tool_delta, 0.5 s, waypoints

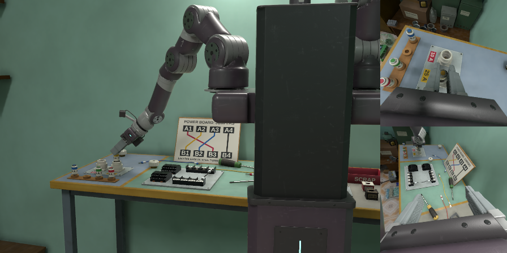R 337 96 1342, -65 54 54, 45 -30 84, 94. L -299 329 1529, -72 68 14, 20 0 98, 19. Base. Camera 416, 0 15 99, 100 1 0

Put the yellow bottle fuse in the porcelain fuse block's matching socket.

R500500500 L484500514500500500494 B500500500
